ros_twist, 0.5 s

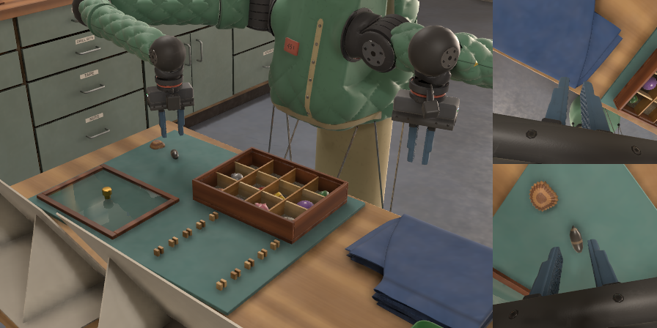R 660 13 79, 0 0 -100, -90 44 0, 33. L 582 680 231, 0 0 -100, 38 -92 0, 16. Base. Camera 1596 1264 822, -61 -63 -48, -72 69 0

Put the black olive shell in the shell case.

right_twist: {linear: {x: 0.003, y: 0.011, z: -0.096}, angular: {x: -0.01, y: 0.01, z: -0.02}}
right_gripper: {position: 0.033}
left_twist: {linear: {x: 0.000, y: 0.000, z: 0.000}, angular: {x: 0.00, y: 0.00, z: 0.00}}
left_gripper: {position: 0.016}
cmd_vel: {linear: {x: 0.000, y: 0.000}, angular: {z: 0.000}}
